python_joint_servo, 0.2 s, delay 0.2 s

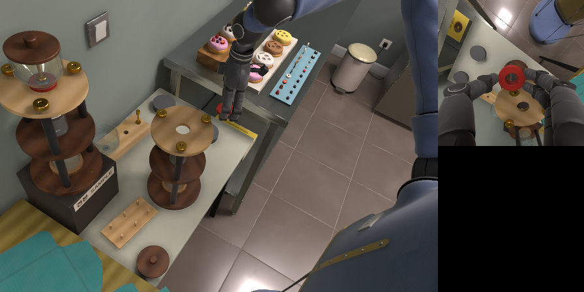R joints 132 31 -115 118 -72 31 41, 641 -116 1129, -1 1 -100, -68 73 1, 48, tips 0 -36 176, 15 35 178, -15 35 178. Torso joints 648. Camera 298 517 1816, 29 -56 -77, -75 -64 18
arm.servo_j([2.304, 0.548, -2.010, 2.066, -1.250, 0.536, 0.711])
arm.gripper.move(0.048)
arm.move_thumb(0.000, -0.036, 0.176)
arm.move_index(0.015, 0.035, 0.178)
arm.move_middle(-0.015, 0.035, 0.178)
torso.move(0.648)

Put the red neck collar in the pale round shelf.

arm.servo_j([2.330, 0.419, -2.032, 1.937, -1.213, 0.610, 0.439])
arm.gripper.move(0.034)
arm.move_thumb(0.000, -0.026, 0.174)
arm.move_index(0.015, 0.027, 0.176)
arm.move_middle(-0.015, 0.028, 0.176)
